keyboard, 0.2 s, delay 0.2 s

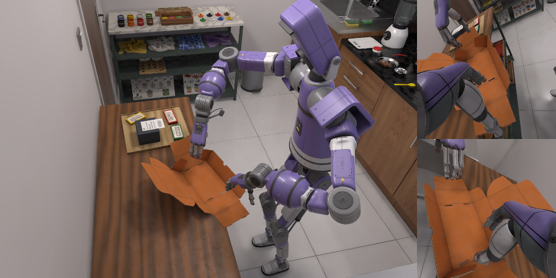R -8 1054 1073, 2 100 9, -27 9 -96, 60, tips 15 10 125, 21 84 125, 4 85 125, -12 85 121. L 164 1085 853, 6 100 -7, 63 -9 -77, 96, tips 15 12 123, 21 -105 125, 4 -106 126, -13 -107 122. Base. Camera 2030, 2 67 74, 100 -2 0

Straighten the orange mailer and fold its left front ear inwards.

R> d2 f42 s3 L> d33 f11 s12 q2 l1
